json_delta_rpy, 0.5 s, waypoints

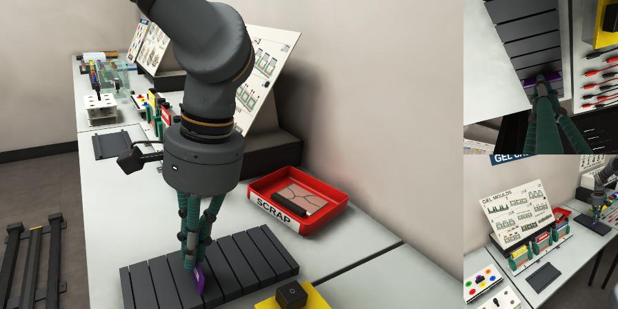R 504 -349 56, -13 1 -99, 46 -89 -7, 8. Base. Camera 410 -656 399, 40 79 -47, 90 -44 2

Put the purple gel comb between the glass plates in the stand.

{"arm": {"position": {"x": 4.2, "y": 3.8, "z": 38.4}, "rotation": {"roll": -0.1, "pitch": -0.5, "yaw": 0.0}, "grip": 0.00}}
